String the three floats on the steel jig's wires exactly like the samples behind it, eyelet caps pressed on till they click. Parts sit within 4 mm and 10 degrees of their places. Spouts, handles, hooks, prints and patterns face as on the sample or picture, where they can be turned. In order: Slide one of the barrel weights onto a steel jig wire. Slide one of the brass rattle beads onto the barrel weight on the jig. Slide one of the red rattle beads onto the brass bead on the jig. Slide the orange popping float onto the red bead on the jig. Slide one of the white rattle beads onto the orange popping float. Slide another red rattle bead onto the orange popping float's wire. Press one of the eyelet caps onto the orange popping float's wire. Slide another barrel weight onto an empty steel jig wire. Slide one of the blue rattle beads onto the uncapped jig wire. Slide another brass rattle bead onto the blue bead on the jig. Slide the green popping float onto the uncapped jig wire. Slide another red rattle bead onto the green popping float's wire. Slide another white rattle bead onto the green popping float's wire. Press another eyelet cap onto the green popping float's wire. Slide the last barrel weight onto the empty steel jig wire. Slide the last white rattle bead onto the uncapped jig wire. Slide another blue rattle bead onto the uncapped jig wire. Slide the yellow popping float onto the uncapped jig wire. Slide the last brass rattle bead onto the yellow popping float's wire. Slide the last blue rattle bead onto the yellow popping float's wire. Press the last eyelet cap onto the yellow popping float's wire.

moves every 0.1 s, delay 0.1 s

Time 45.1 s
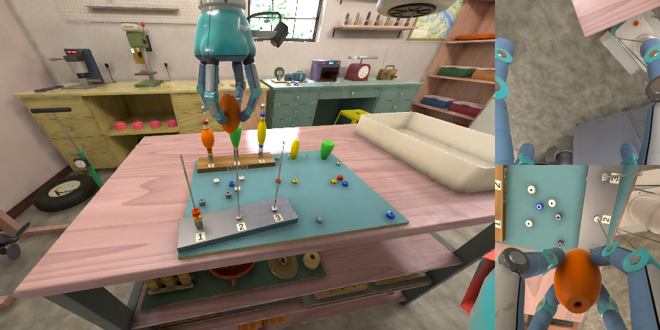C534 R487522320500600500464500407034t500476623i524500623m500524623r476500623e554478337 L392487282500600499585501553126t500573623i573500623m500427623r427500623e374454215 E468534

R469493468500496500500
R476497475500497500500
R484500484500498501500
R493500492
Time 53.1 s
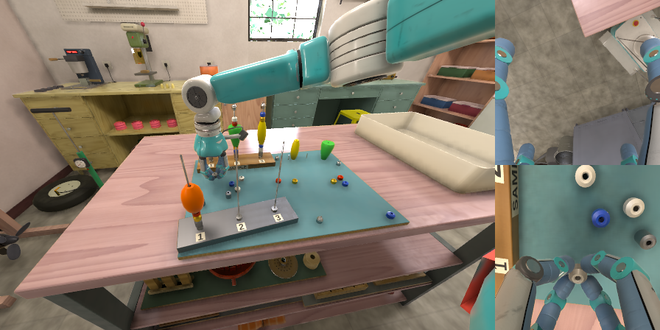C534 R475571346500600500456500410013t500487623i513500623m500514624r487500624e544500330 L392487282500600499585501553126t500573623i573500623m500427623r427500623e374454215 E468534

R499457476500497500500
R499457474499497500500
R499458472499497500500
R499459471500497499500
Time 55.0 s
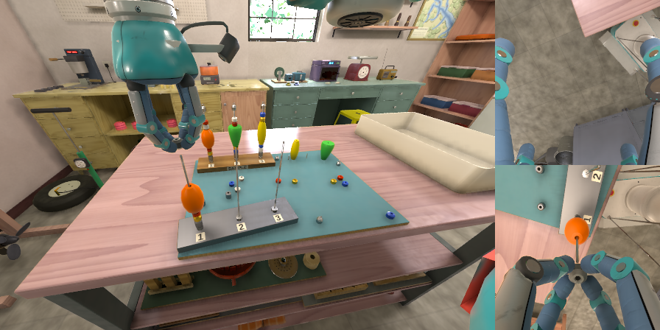C534 R474527307500600500469500405013t500487623i513500623m500514624r487500624e540481334 L392487282500600499585500553126t500573623i573500623m500427623r427500623e374454215 E468534

R500499499
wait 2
R500502500
R500506500
R501508499
R501508499
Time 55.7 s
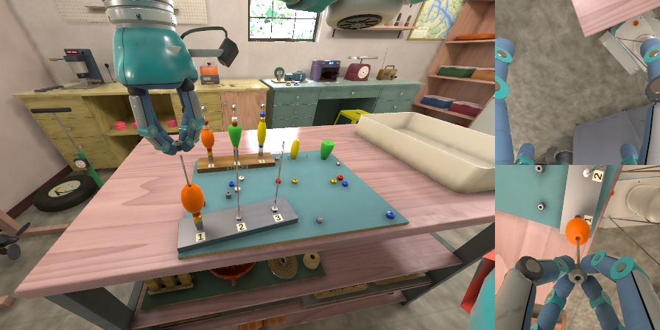C534 R473529307500600500469500405013t500487623i513500623m500514624r487500624e540482333 L392487282500600499585500553126t500573623i573500623m500427623r427500623e374454215 E468534

R501511499
R501515499
R501521499
R500525499
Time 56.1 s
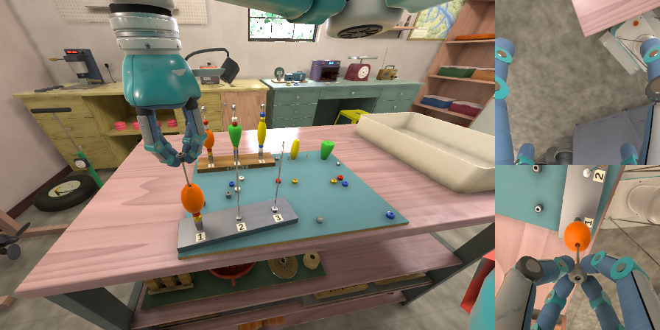C534 R474534307500600500469500405013t500487623i513500623m500514624r487500624e541485333 L392487282500600499585501553126t500573623i573500623m500427623r427500623e374454215 E468534

R500523499
R501518499
R501509499
hold
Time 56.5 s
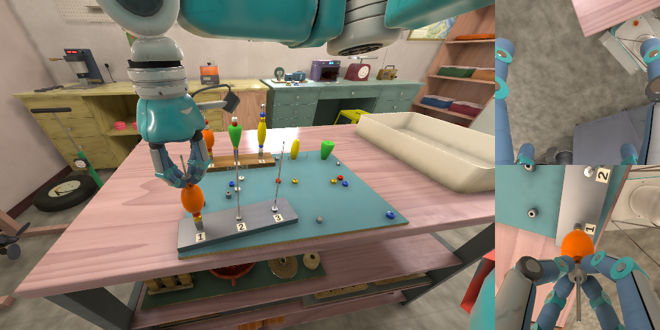C534 R474545307500600500469500405013t500487623i513500623m500514624r487500624e541491332 L392487282500600499585501553126t500573623i573500623m500427623r427500623e374454215 E468534

hold
R500499499t500501499m500498499
R500498499t500501500i499500500m500499500r501500500
R501490499t500499500i501500500m500501500r499500500
R501479499t500498500i502500500m500502500r498500500
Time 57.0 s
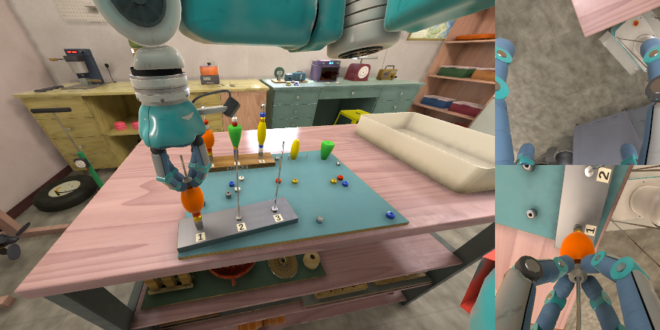C534 R473545307500600500469500405014t500487624i514500623m500514624r487500624e541491332 L392487282500600499585501553126t500573623i573500623m500427623r427500623e374454215 E468534

R501467500t500496500i504500500m500504500r496500500
R501460500t500495500i505500500m500505500r495500500
R505464504t500493500i507500500m500506500r492500500
R511472509
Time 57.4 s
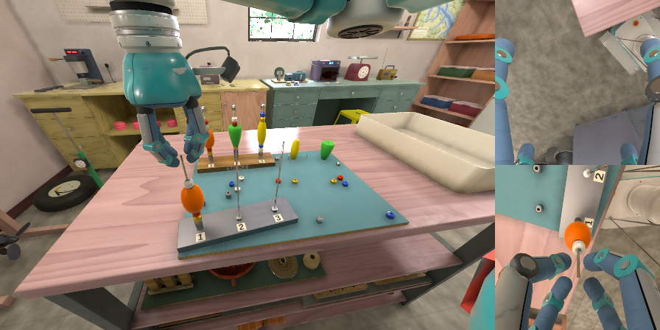C534 R474531307500600500469500405022t500483624i517500623m500518624r483500624e541484333 L392487282500600499585500553126t500573623i573500623m500427623r427500623e374454215 E468534

R521482517r496500499
R529493524
R535504529
R538513531
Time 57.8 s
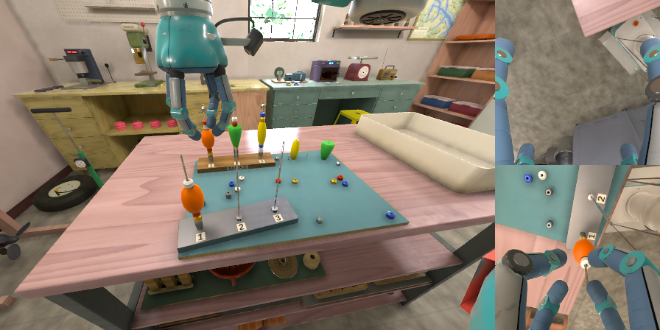C534 R486526318500600500469500405030t500478623i522500623m500522624r478500623e555480337 L392487282500600499585500553126t500573623i573500623m500427623r427500623e374454215 E468534

R538521531
R536525530
R534529529
R533533527
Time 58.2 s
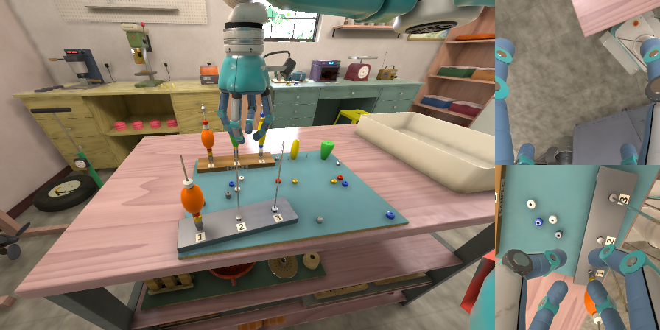C534 R500535330500600500469500405030t500478623i522500623m500522624r478500623e570483336 L392487282500600499585500553126t500573623i573500623m500427623r427500623e374454215 E468534

R531536525e530509493
R529538523e524509493
R526540521
R524542519
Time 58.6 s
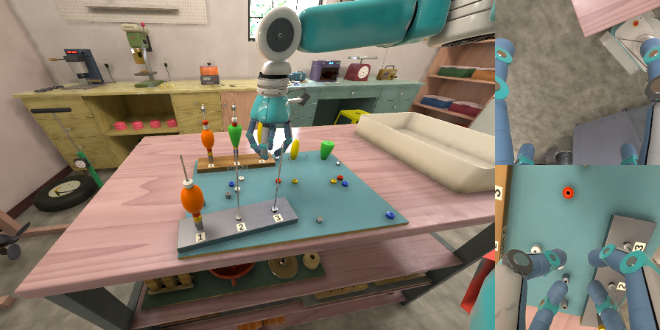C534 R514554342500600500469500405030t500478623i522500623m500522624r478500623e585489333 L392487282500600499585500553126t500573623i573500623m500427623r427500623e373454215 E468534

R521542517
R517540514
R512531509
R508520506
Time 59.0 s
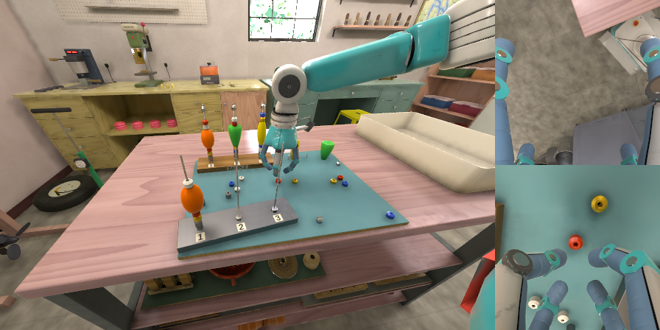C534 R521570348500600500469500405030t500478623i522500623m500522624r478500623e587494330 L392487282500600499585501553126t500573623i573500623m500427623r427500623e373454215 E468534

R504510502
hold
hold
hold
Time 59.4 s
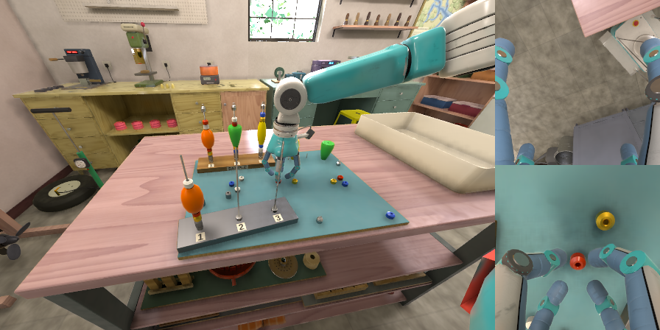C534 R522574349500600500469500405030t500478623i522500623m500522624r478500623e588497330 L392487282500600499585501553126t500573623i573500623m500427623r427500623e374454215 E468534

hold
R500505500t500505500i495500500m500495500r504500500
R500512500t500506500i494500500m500494500r505500500
R500513499m500494500r505500500
R500509499t500506500i494500500m500493500r505500500
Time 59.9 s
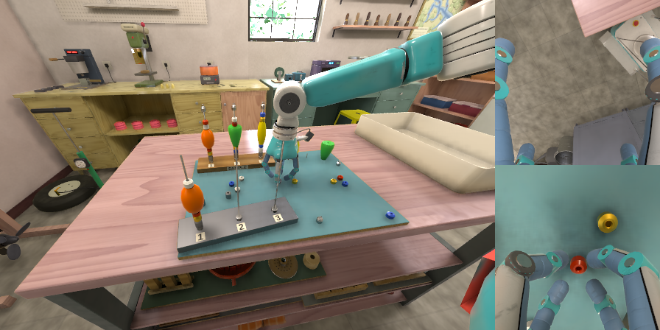C534 R522578349500600500469500405022t500483624i518500624m500518624r481500623e587499329 L392487282500600499585501553126t500573623i573500623m500427623r427500623e374454215 E468534

R500504499t500506500i494500500m500493500r505500500
Rt500506500i494500500m500493500r505500500
R501499499i494500500m500495499r505500500
R501499500t500500499i499500499m500498499r506500500
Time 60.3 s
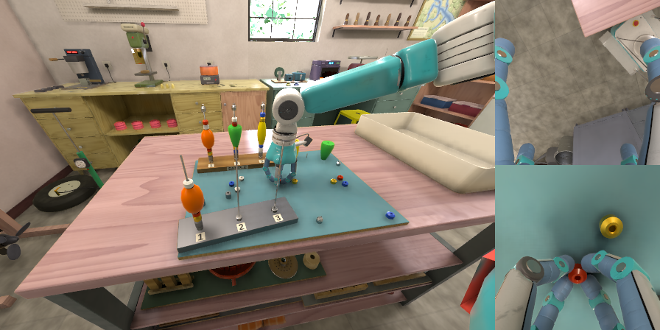C534 R522580349500600500469500405012t500487624i513500624m500513625r486500624e586500329 L392487282500600499585500553126t500573623i573500623m500427623r427500623e374454215 E468534

R501496500t500503498i496500498m500495497r502500499
R501491499
R498484498m500495498
R496477496
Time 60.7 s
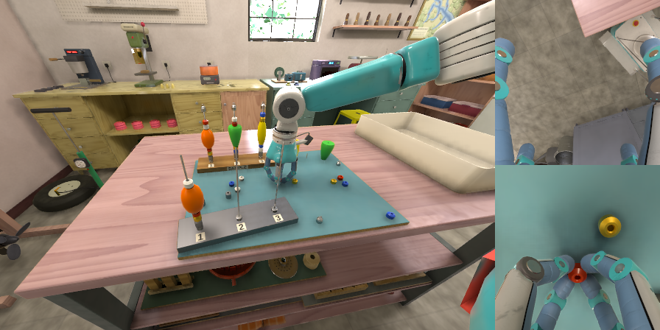C534 R522578349500600500469500405012t500487624i513500624m500513624r486500624e587498329 L392487282500600499585501553126t500573623i573500623m500427623r427500623e374454215 E468534

R492467492
R487459488
R483455485
R479455481
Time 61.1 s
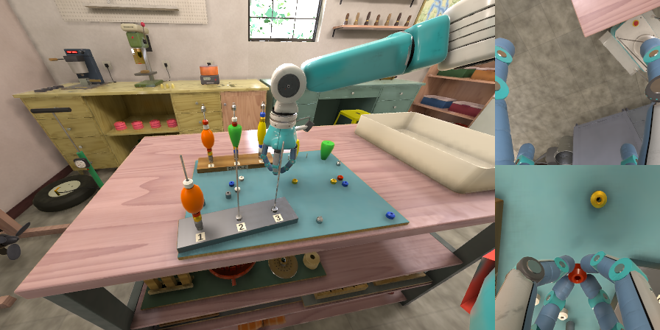C534 R517563345500600501469500405012t500487624i513500624m500513624r486500624e586491331 L392487282500600499585501553126t500573623i573500623m500427623r427500623e374454215 E468534

R476456478
R473458476e478483509
R471462474e473487508
R469465472e469490507
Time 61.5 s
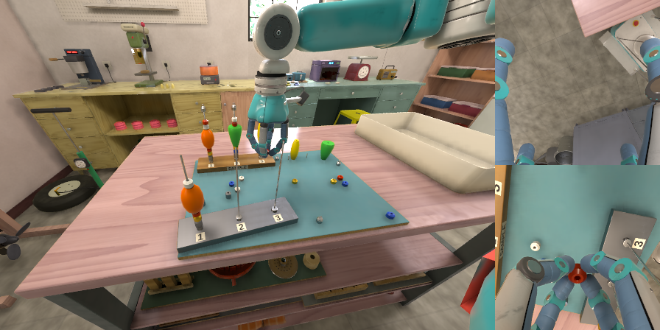C534 R507545336500600501469501405012t500487624i513500624m500513624r486500624e577485335 L392487282500600499585501553126t500573623i573500623m500427623r427500623e374454215 E468534

R468468470
R466471469
R464475468
R464479468
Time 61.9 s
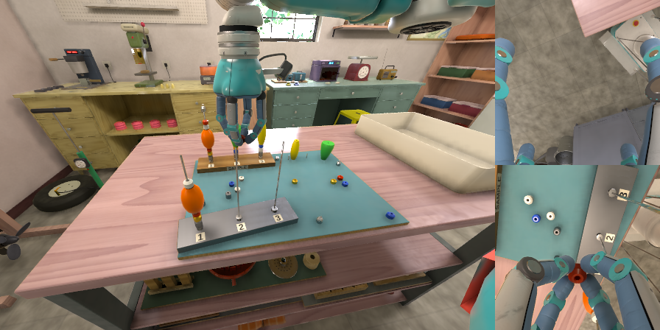C534 R492532323500600500469500405012t500487624i513500624m500513624r486500624e560482337 L392487282500600499585501553126t500573623i573500623m500427623r427500623e374454215 E468534

R464485468
R466490469
R474495476
R483499484
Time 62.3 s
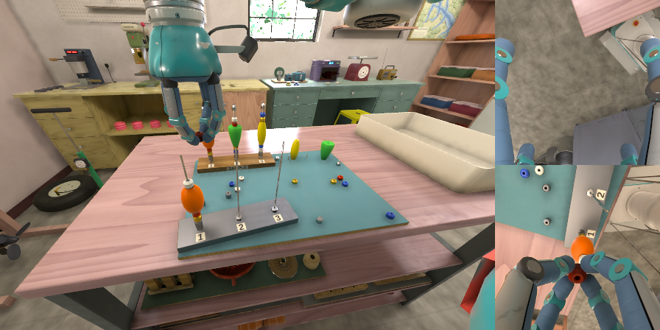C534 R477527309500600500469500405012t500487624i513500624m500513624r486500624e543481334 L392487282500600499585501553126t500573623i573500623m500427623r427500623e374454215 E468534

R493500491
hold
R500499499
R500499500
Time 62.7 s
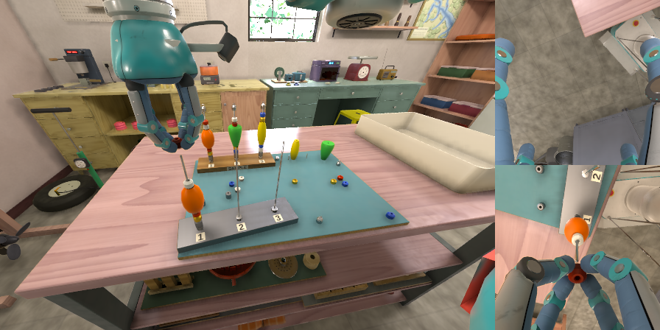C534 R474527307500600500469500405012t500487624i513500624m500513624r486500624e540481333 L392487282500600499585501553126t500573623i573500623m500427623r427500623e374454215 E468534

R501500500
R501503500
R501506499
R500508499
R500508499
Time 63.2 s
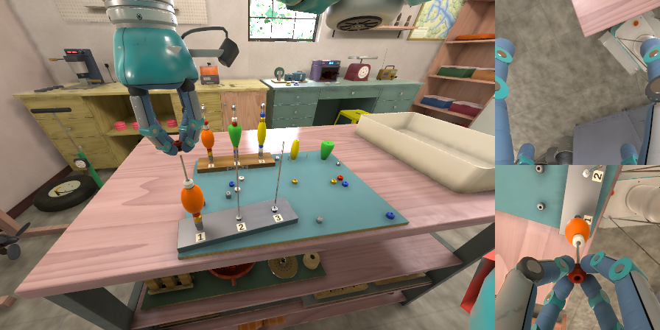C534 R474529307500600500469500405012t500487624i513500624m500513624r486500624e540483333 L392487282500600499585501553126t500573623i573500623m500427623r427500623e374454215 E468534

R501509499
R501511499
R501516499
R501519499
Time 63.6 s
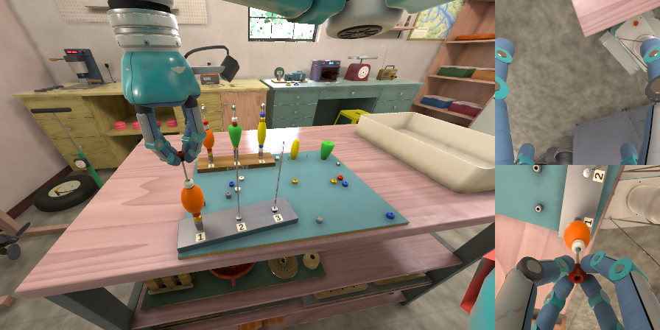C534 R473534307500600500469500405012t500487624i513500624m500513624r486500624e541486333 L392487282500600499585501553126t500573623i573500623m500427623r427500623e374454215 E468534

R500517499
R500513499
R501507499
hold
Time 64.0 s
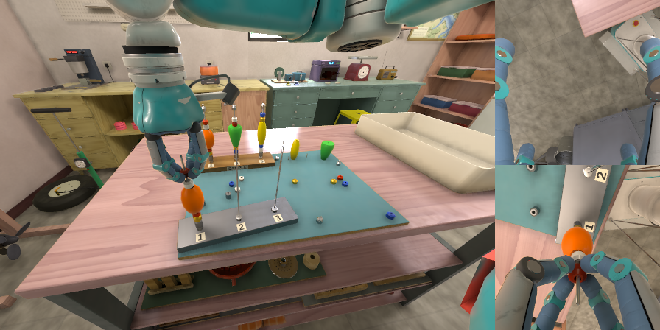C534 R474542307500600500469500405012t500487624i513500624m500513624r486500624e541490332 L392487282500600499585501553126t500573623i573500623m500427623r427500623e374454215 E468534

hold
hold
Rt500501499i498500499m500498499r501500499
R500498499t500501500i499500500m500499500r501500500
R500489499500499500500t500498500i502500500m500502500r498500500
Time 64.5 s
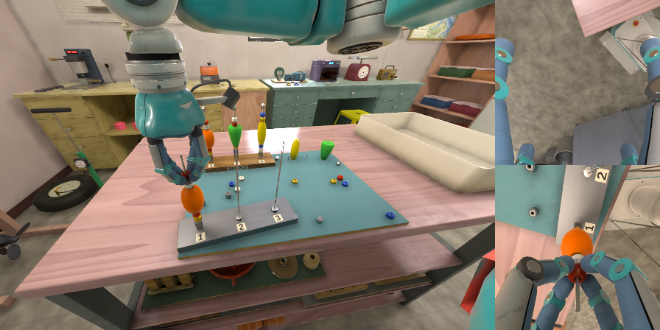C534 R474542307500600500469500405012t500487624i513500624m500513625r486500623e541490332 L392487282500600499585501553126t500573623i573500623m500427623r427500623e374454215 E468534

R500478499t500497500i503500500m500503500r497500500
R501464499t500496500i504500500m500504500r495500500
R503454499t500493500i508500500m500508500r492500500
R509451498i506500499m500506499r495500500
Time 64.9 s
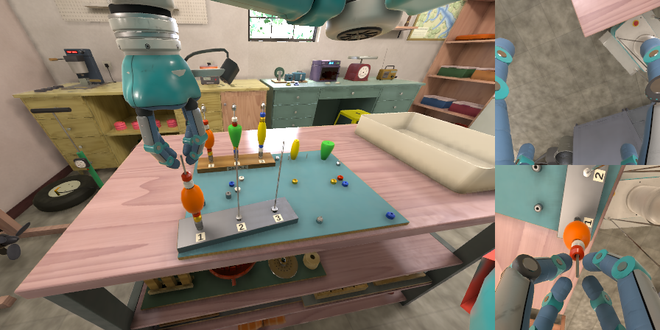C534 R474531307500600500470500405019t500484624i516500624m500516625r483500624e541485333 L392487282500600499585501553126t500573623i573500623m500427623r427500623e374454215 E468534

R515456497500499500500t500496499i504500499e508472505
R522468496e516471506
R528482495e523478506
R537499494
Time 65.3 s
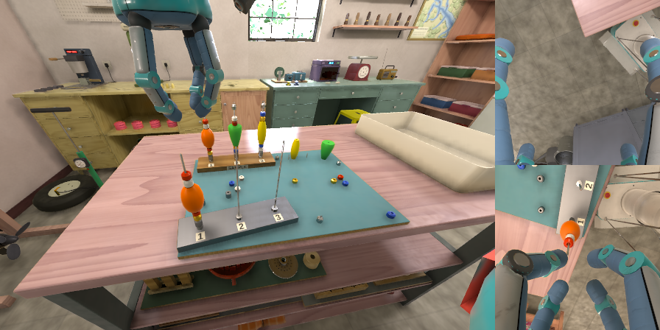C534 R483514305500600500470500404029t500479623i521500623m500521624r479500624e548470336 L392486282500600499585500553126t500573623i573500623m500427623r427500623e374454215 E468534

R543512494500499500500
R546523495
R545530496
R543535497m500499500
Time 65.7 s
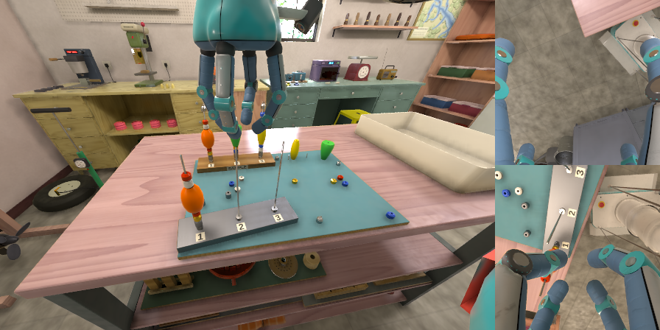C534 R502524303499600500471500404029t500479623i521500623m500521624r479500624e565476337 L392487282500600499585500553126t500573623i573500623m500427623r427500623e374454215 E468534

R540537499500499499500
R538539501
R537541503e544521488
R536542504500499500500e544520485
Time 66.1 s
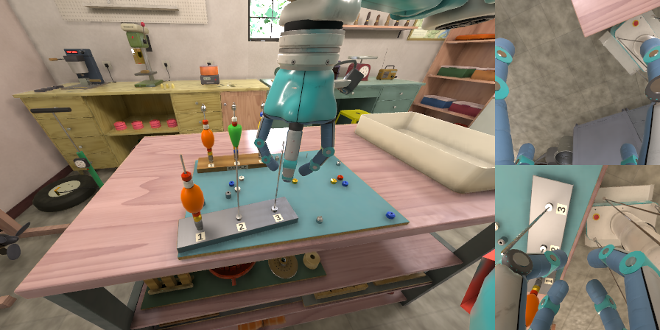C534 R518541304500600500472500404028t500479623i521500623m500520624r479500624e584484334 L392487282500600499585500553126t500573623i573500623m500427623r427500623e374454215 E468534

R534542506
R533543509
R531543511
R528541513500499500500
